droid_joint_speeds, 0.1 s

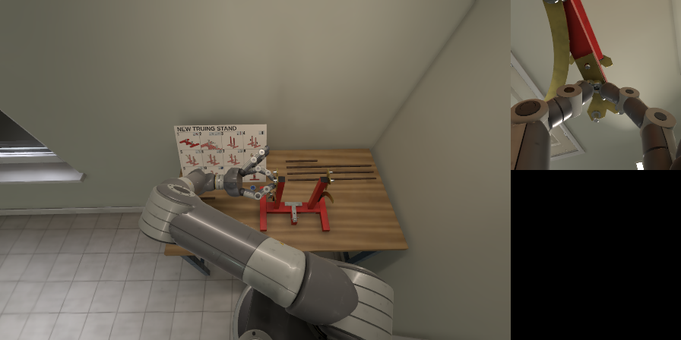R joints -81 78 -33 85 -61 113 42, 433 211 256, 21 -98 0, 88 19 44, 8, tips 0 -15 176, 30 123 158, 0 16 178, -30 126 156. Torso joints 974. Base. Camera 8 173 980, 54 12 -83, 22 -98 0

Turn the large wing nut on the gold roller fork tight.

[-0.21, 0.13, -0.31, 0.02, 0.35, -0.15, 1.83, 1.00, 0.000, -0.012, -0.003, 0.000, 0.000, 0.000, 0.000, -0.015, 0.002, 0.000, 0.000, 0.000, 0.000, 0.000, 0.000, 0.00]
